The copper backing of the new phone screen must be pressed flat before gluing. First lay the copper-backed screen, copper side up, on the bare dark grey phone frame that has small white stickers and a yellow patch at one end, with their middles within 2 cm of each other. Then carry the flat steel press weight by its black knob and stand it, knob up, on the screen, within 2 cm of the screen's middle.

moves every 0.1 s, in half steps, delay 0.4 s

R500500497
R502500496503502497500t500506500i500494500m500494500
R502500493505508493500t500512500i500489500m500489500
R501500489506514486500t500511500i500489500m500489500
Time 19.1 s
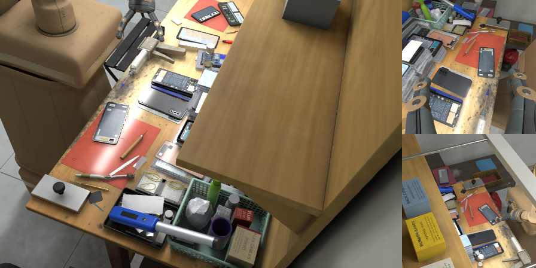C553 R473672468502562422400499497106t500437622i510562623m490562623e446594494

R502502485511522479500t500510499i500490499m500490499
R504502480516532473500t500507499i500496499m500496499
R504502475519540464500t500506500i500496500m500496500
R504502472521546460500t500499500i500499500m500499500
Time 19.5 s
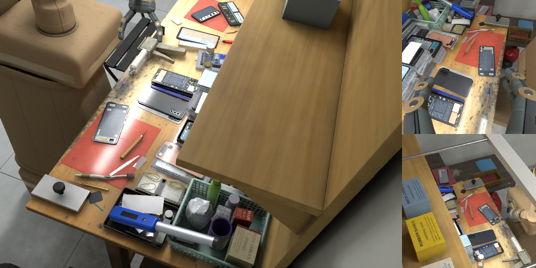C553 R473672467501564423400503501095t500445623i510554624m490554624e446593493

R504502472521550460500t500504502i500491501m500491501
R504504472521554460500t500498500i500497500m500497500
R504504472518554460500t500502500
R504504472516554461500t500514499i500491500m500491500
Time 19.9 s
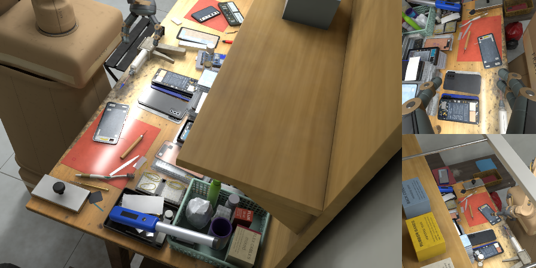C553 R473673463498573432408525529079t500454622i510547623m490547623e445590488

R506504473518556463500t500501500i500501500m500501500
R507506472516558464500t500505500i500496500m500496500
R506506471515558465500t500494499i500505499m500505499
R506506471515558465500
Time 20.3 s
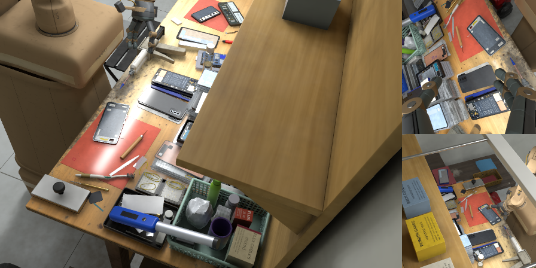C553 R474674458497584445439542567075t500454623i510543623m490543623e443586480

R507508472515558465500i500504500m500504500
R507508472513560467500
R507508472515560468500
R507508469515560468500
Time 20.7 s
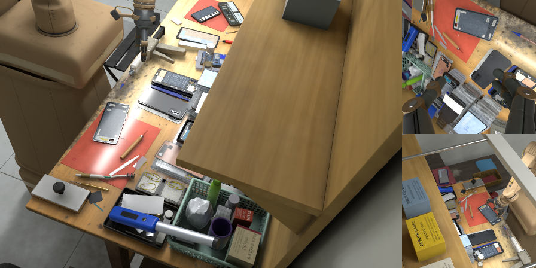C553 R476675452500590457487542590069t500458623i510541623m490541623e441584474

R507508469515560468500
R509510471514560471500
R510512469516562473500
R510512469516562473500
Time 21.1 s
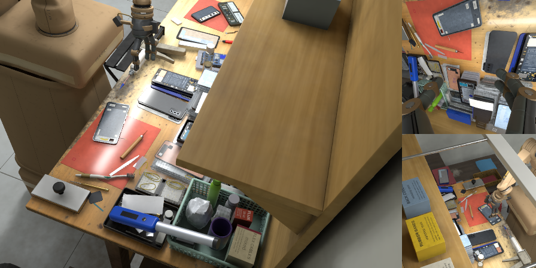C553 R477677446506594467539529587075t500455622i510544623m490544623e440584469

R509512468514562471500
R509512468516562473500
R510512469517560471500
R512514468517560471500
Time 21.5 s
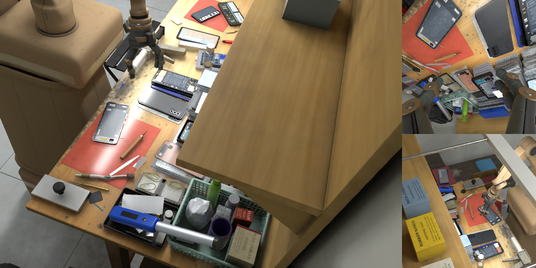C553 R480680440513596474580506560075t500455622i510544623m490544623e440584464

R512514468519562473500
R513514467519562473500
R512514465519560473500
R513516464519560473500
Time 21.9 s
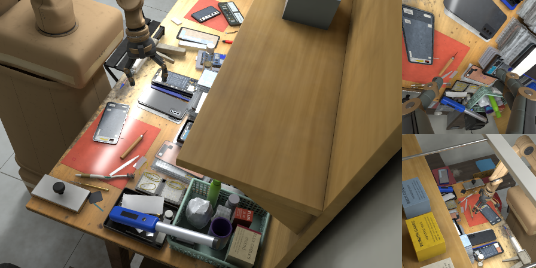C553 R482683433522595478597481516075t500455622i510544623m490544623e440586459

R513516464520560471500
R513516464523560472500
R515518463523560472500
R518520463524560470500
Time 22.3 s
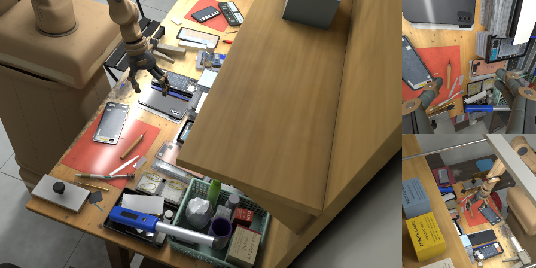C553 R485686426532592479586463466075t500455622i510544623m490544623e442588453

R516520461524558470500
R516520461525558467500
R518522463525558467500
R518524463525556467500
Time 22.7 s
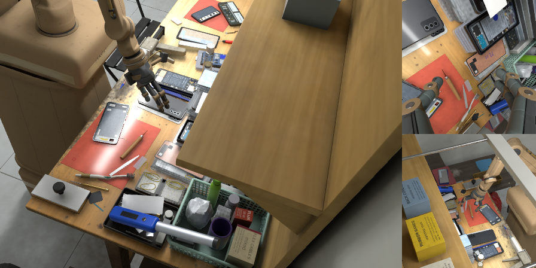C553 R488691419542588477551457426075t500455622i510544623m490544623e444593447

R518524463525552467500
R515522468522546470500
R511518474518536476500
R508514479514526482500
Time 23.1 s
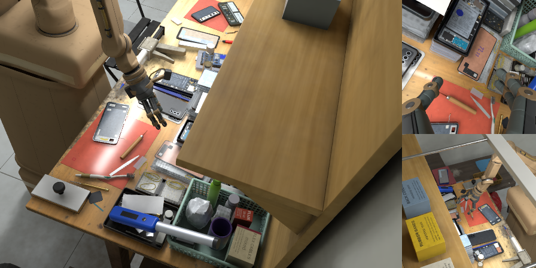C553 R493696411552581473503467406075t500455622i510544623m490544623e447600441

R506508486509518486500
R502504493505510493500
R500502497
hold
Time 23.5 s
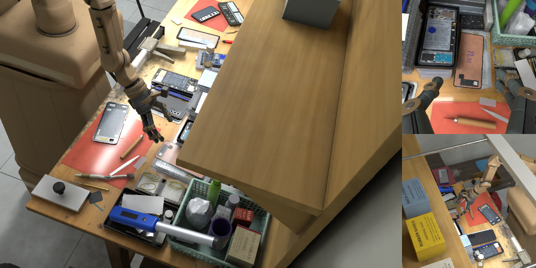C553 R496700404559575469468486406075t500455622i510544623m490544623e449607436

hold
R499514499
R499528499
R497546497
R497560497
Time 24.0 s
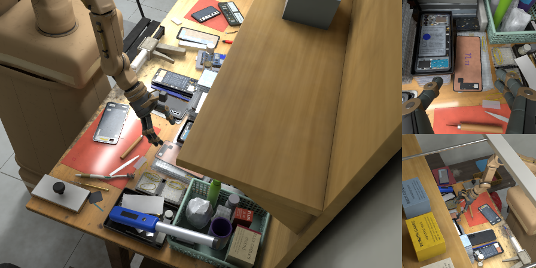C553 R496701403560573467462490408075t500455622i510544623m490544623e449609435

R499558496499500499500
R502546496
R503532497
R504520496
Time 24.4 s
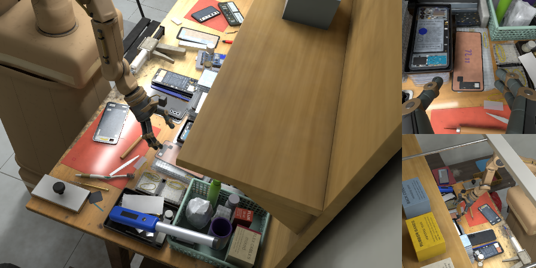C553 R496707403560573467462490408075t500455622i510544623m490544623e450615433

R504512496
R503506497
hold
R501502499
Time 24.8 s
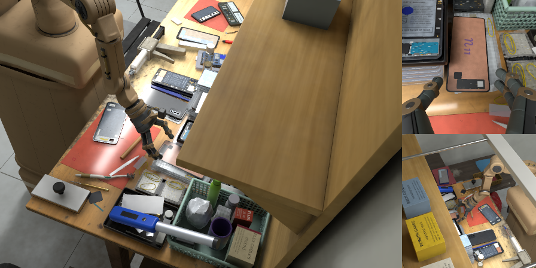C553 R496718402560573467462490408075t500455622i510544623m490544623e452625431

hold
hold
hold
Rt500506501i500498500m500497500
Rt500511500i500492500m500492500
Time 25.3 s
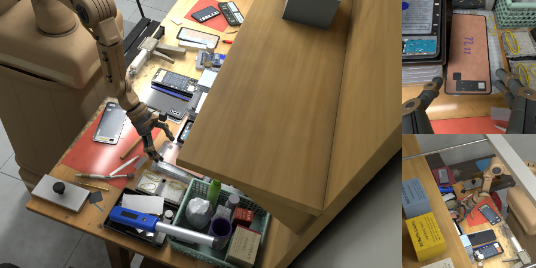C553 R497719402560573467462489408075t500455622i510544623m490544623e453627431

Rt500514500i500488500m500488500
Rt500509500i500488500m500488500
R500504500t500493500i500488500m500501500
R500504500i500488500
Ri500488500
Ri500488500
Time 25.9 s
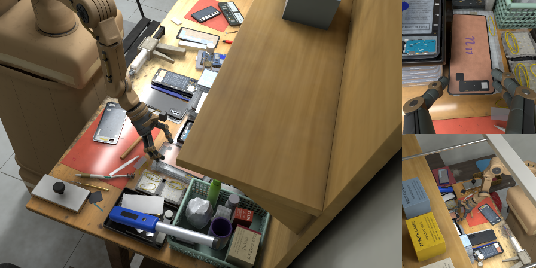C553 R497719402560572466462489408058t500465622i510536623m490539623e453627431

Rt500508500i500497499m500494500
Rt500523497i500490496m500483499
Rt500534492i500483492m500473496
Rt500532490i500480492m500470495
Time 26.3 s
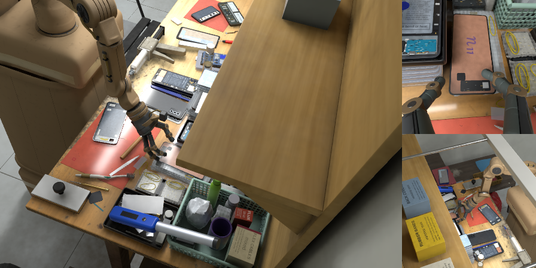C553 R497719402560572466462489408060t500458622i510523623m490540623e453627431

Ri500487494
R499502499i500494498
R496500498t500523492i500499501m500469494
R493496498
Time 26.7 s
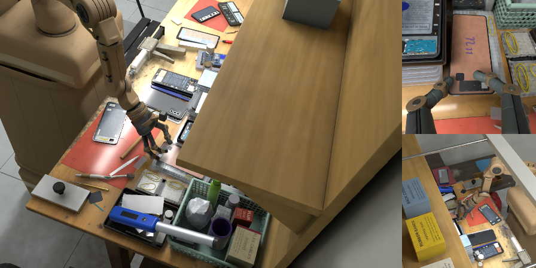C553 R497719402560572466462489408038t500472621i510509619m490538623e453627431

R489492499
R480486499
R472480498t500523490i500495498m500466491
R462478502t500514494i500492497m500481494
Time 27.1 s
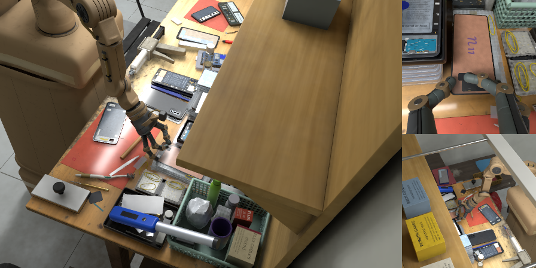C553 R496719402560573467462489408032t500475621i510500616m490541624e452626431

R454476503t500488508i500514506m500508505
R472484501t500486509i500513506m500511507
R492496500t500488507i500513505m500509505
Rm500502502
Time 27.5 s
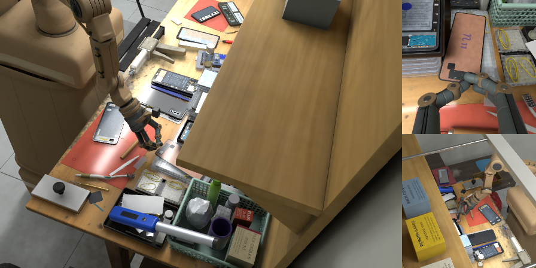C553 R491715402560573467462490408000t500496613i510500617m490508617e450623429

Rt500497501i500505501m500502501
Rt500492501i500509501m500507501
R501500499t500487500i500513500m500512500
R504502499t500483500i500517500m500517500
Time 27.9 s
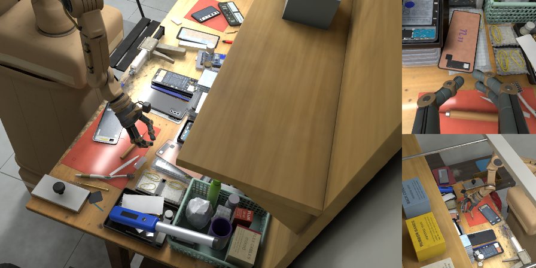C553 R486713403560572467462490408014t500485621i510512622m490515622e447619428

R508502500500502500500t500482500i500519500m500518500
R508502500t500482500i500519500m500519500
R508504500500502500500
R508504500500502500500
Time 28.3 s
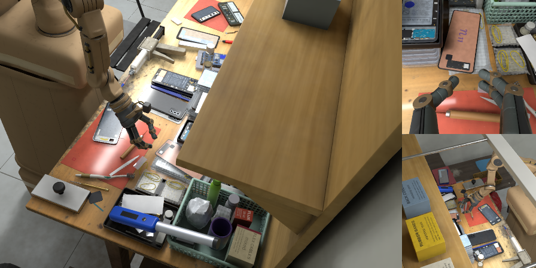C553 R486713403560573467462490408032t500476622i510522623m490522623e447619428

R510504502500502500500
R510504502500502500500
R508502500501502501500
R508502500501504501500
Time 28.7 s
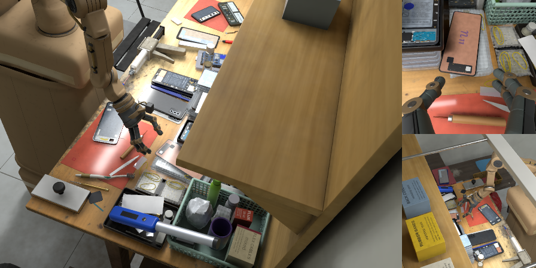C553 R488713403560573466460489409071t500457622i510542623m490542624e448619429

R510502499
R510504499500502500500
R510504502500502500500
R510504502500502500500
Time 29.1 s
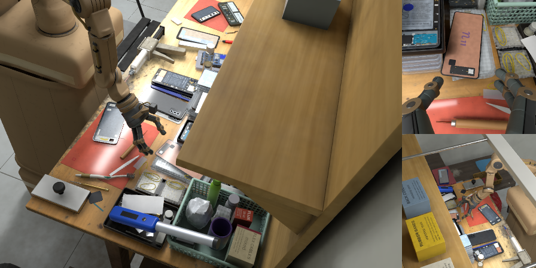C553 R490714403559573465459490410074t500455622i510544623m490544623e450620430

R508502500500502500500
R508502500500502500500
R510504499500504500500
R508504500
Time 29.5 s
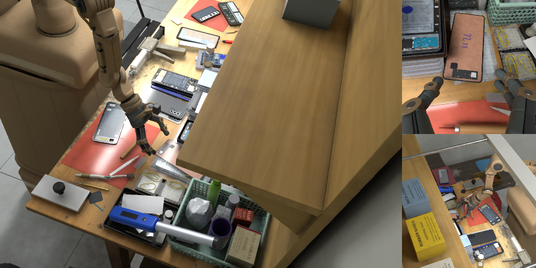C553 R492715404558573464457490410074t500455622i510544623m490544623e452621431

R508504500501502499500
R510506499
R509508498
R506510498
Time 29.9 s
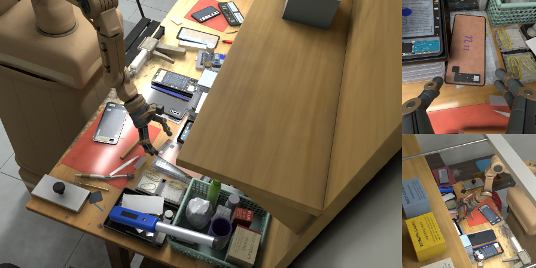C553 R494715404557573462455489411074t500455622i510544623m490544623e453622433

R504512496
R506512495
R504512496500502500500
R503508497
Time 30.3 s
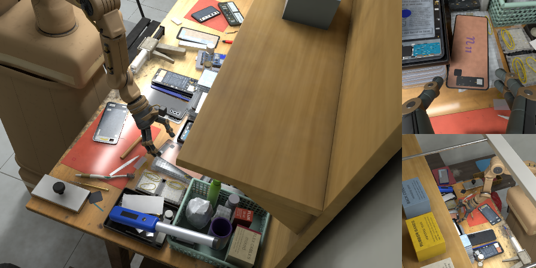C553 R496717404557573462454490412074t500455622i510544623m490544623e454623433

R503508497
R503506497
hold
hold
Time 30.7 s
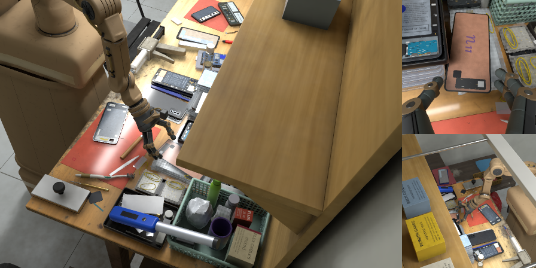C553 R497719403557573462454490412074t500455622i510544623m490544623e455626433

hold
hold
hold
Rm500499500
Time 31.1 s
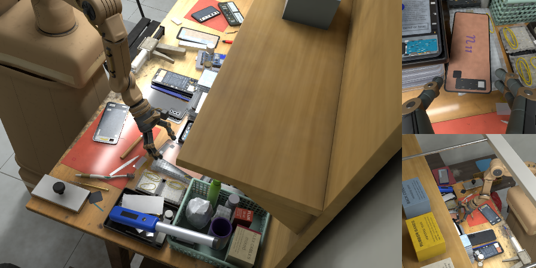C553 R497719403557573461454489412074t500455622i510544623m490544623e455627434

hold
hold
hold
Rm500499501
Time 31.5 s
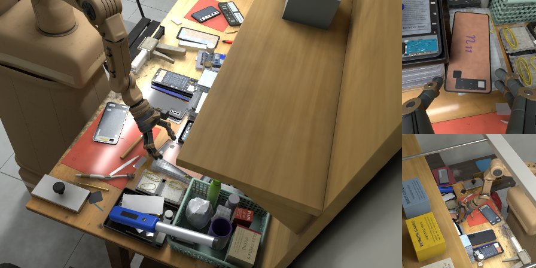C553 R497719403557573461454489412074t500455622i510544623m490544623e455627434

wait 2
R503504497
R504504496t500503500i500498500m500496501
Rt500508500i500492500m500491500
Rt500512500i500488500m500488500
Ri500488500m500488500
Rt500495500i500488500m500492501
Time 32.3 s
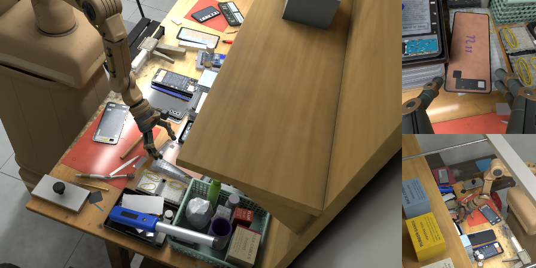C553 R497719403556573461453489412074t500455622i510544623m490544623e455627434

Ri500488500m500500501
Ri500488500
Ri500488500
Rt500508500i500497499m500493500
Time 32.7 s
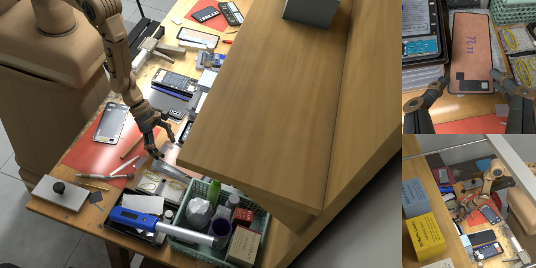C553 R498719403557573461453489412059t500464622i510534623m490542623e455627434

Rt500523497i500490496m500482499
Rt500535492i500483492m500472496
Rt500531490i500481492m500470495
Ri500487495
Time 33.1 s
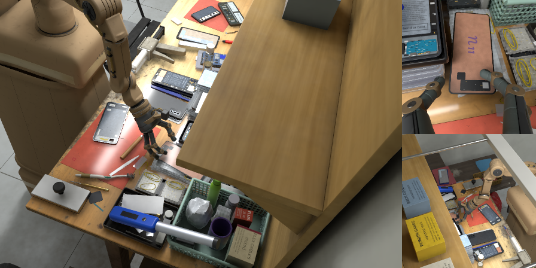C553 R498719403557573461454489412059t500457622i510520623m490542623e455627434

Ri500495499
hold
Rt500522492i500501501
hold
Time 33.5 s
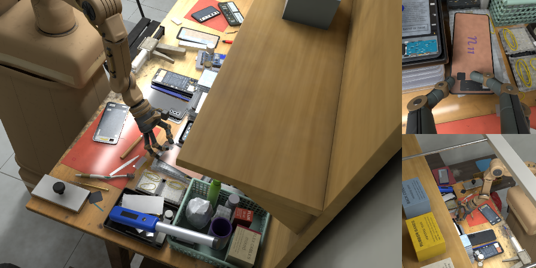C553 R498719403557573461454489412035t500473621i510505617m490540623e455627434

hold
hold
hold
hold
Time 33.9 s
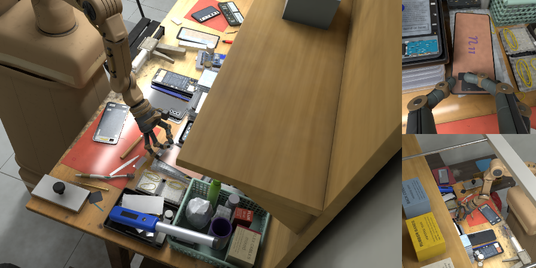C553 R498719403557573461454489412032t500474621i510500616m490541623e455627434

hold
R499504499
R499502499
R496500498
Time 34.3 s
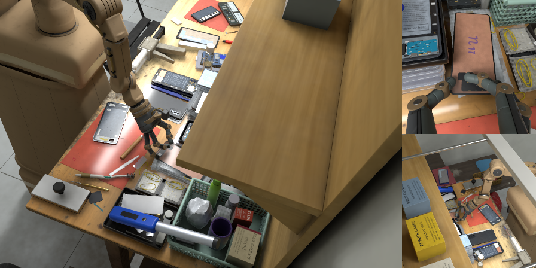C553 R498719403557573461454489412032t500474621i510501616m490541623e455627434

R492496500
R489492499
R486488499
R479486500
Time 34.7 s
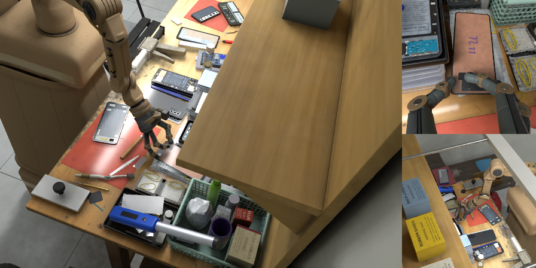C553 R498719403557573461454489412032t500475621i510501616m490542623e455626434

R473482503
R463478503
R456478504
R450478507
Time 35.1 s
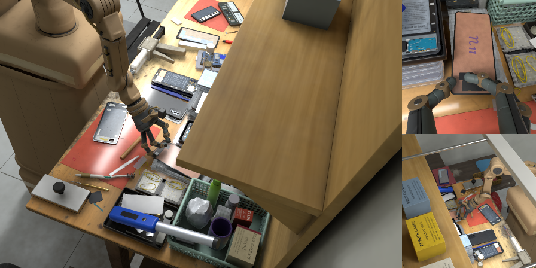C553 R495717403557573462453490412032t500475621i510501616m490542623e454624433

R444478509
R448482511
R458486510
R471490507
